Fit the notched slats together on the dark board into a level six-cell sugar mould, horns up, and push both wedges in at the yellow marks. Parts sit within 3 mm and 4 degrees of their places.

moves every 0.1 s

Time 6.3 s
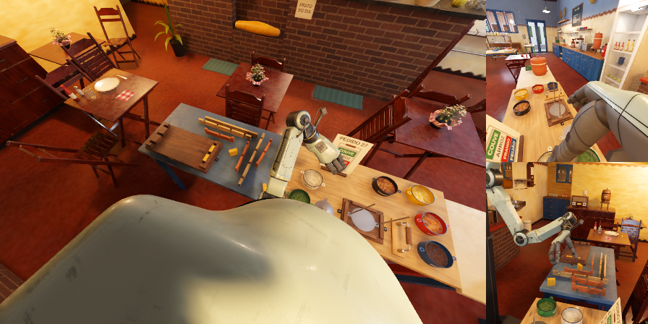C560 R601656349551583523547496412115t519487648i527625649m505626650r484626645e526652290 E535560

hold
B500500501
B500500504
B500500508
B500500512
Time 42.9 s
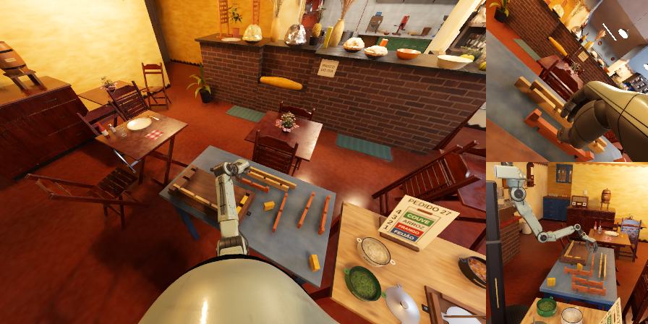C546 R503694411521597512546479586022t519535649i530577650m508577650r486549580e493656292 E493546

R545510526507498505500
R542516525506499505500
R533518520505499504500
R524517514504499503500
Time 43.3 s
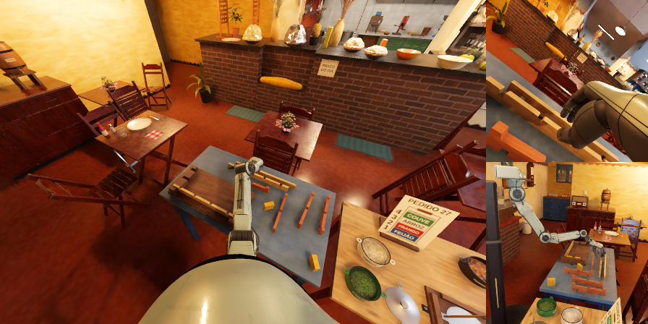C546 R520699421514597519546476585022t519535649i530577650m508577650r486549580e501653296 E493546

R513511508
R503506503
R500503500501500500500
R499501500
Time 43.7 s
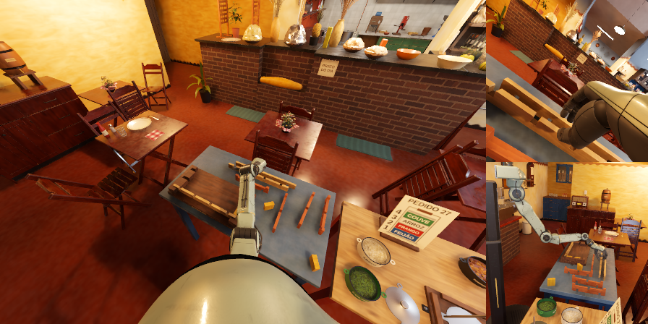C546 R525703424512597522546475585022t519535649i530577650m508577650r486549580e503653298 E493546

hold
hold
R500503500t500502500i500498500m500498500
R499507500
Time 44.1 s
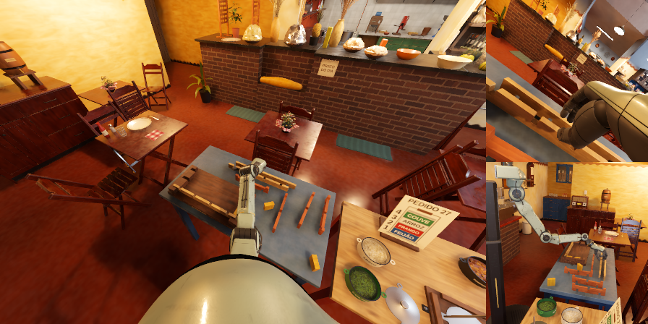C546 R524704424512597523546474585021t519536649i530576650m508577650r486549580e503653297 E493546

R499510501
R499513501
R500513500
R500512499
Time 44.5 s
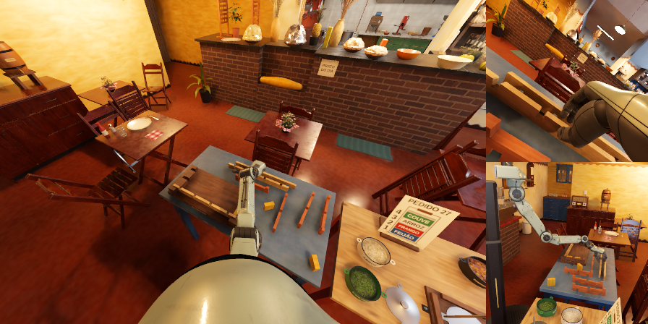C546 R524710424512597523546474585018t520537649i530575650m508575650r486549580e503652298 E493546

R500509500501500500500
R500506500
R500503500
hold
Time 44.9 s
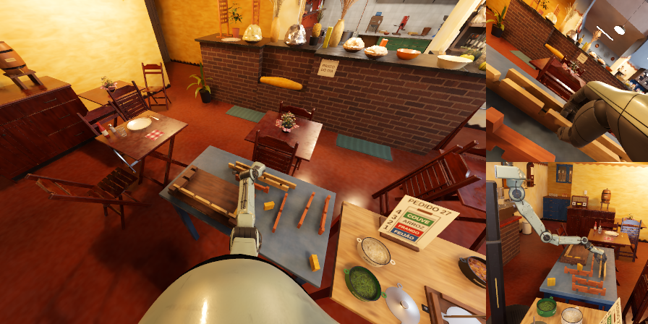C546 R524712424512596523546474585018t520537649i530575650m508575650r486549580e503652298 E493546

hold
Rt500503500i500497500m500498500
Rt500506500i500493500m500495500
Rm500495500
Rt500501500i500493500m500494500
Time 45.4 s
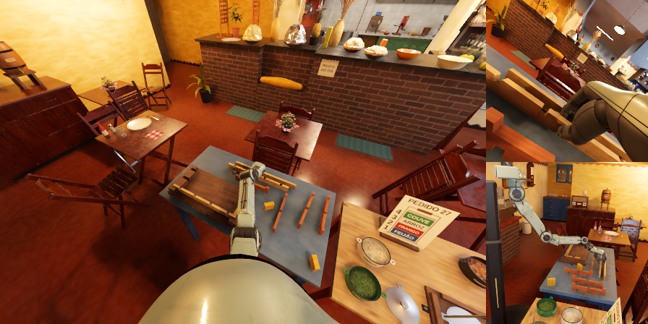C546 R524712424512596523546474585011t519540650i531571651m508571651r486549580e503652298 E493546

Rt500506498i500496498m500498499
Rt501516495i499492497m499494497r500500497
Rt503526491i498490495m499492495
Rt503527490i497488495m499490495r500500496
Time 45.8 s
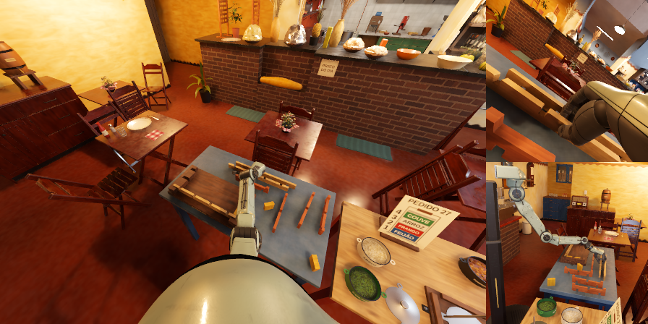C546 R524712424512597523546474585009t519541649i531569650m508570650r486549577e503652298 E493546

R500499500i497487495m499489495r500500497
R500496500r500500497
R499491500r500500497
R495482499r500501497
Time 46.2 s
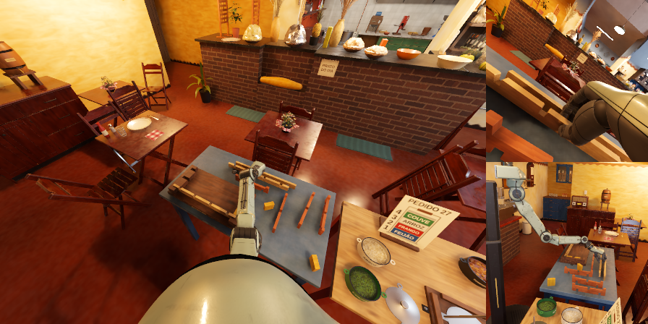C546 R524710424512597523546474585008t519542649i530569650m508570649r486549573e503652298 E493546

R489472497499500500500
R478466494r500501497
R468465491498500501500
R462469490498500502500r500501497
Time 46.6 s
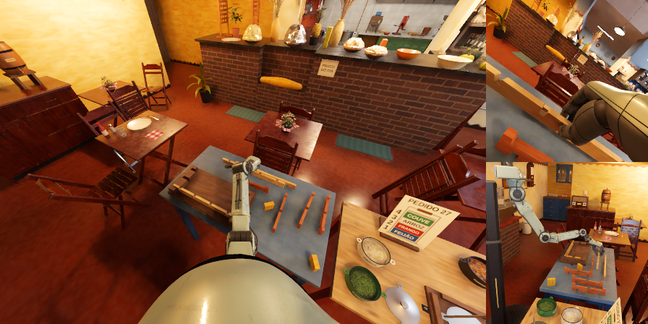C546 R513695421511597522546476585008t519542649i530569650m508570649r486550570e499654295 E493546

R459474490498500502500
R459483489497500502500
R459492489497500502500r500501499
R458498489497500502500
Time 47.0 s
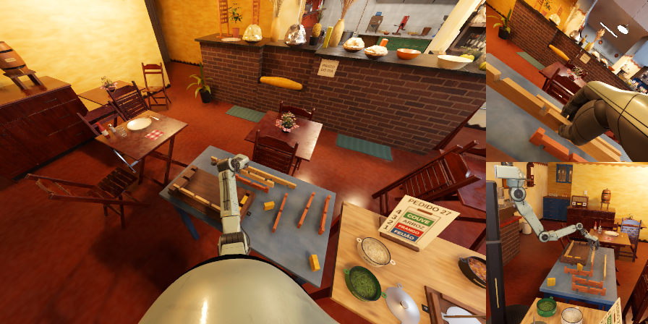C546 R495689416508598518547480586008t519542649i530569650m508570649r486551568e493654294 E493546

R459500489
R459499489498500501500
R460500488497500502500
R462499490
